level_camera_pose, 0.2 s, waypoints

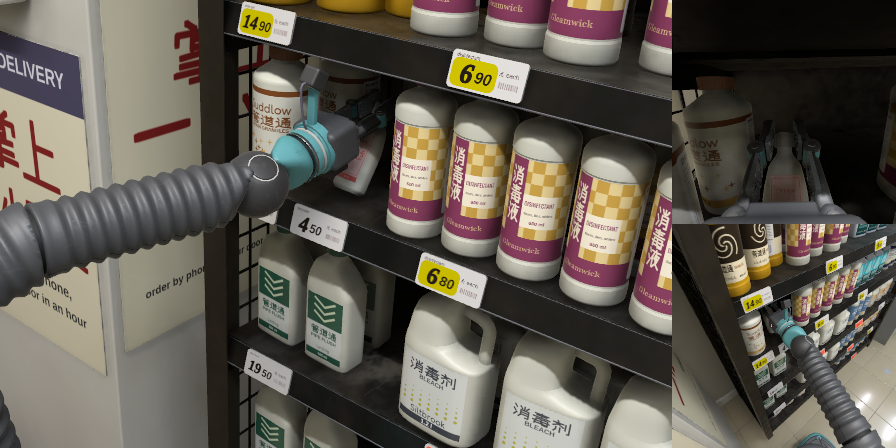R 78 342 1085, 66 -23 71, 73 0 -68, 24. Camera 1385, 2 43 90, 100 -5 0
R519585521566477571573500432024

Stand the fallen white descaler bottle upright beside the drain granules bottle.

R514584515561454565573500432023
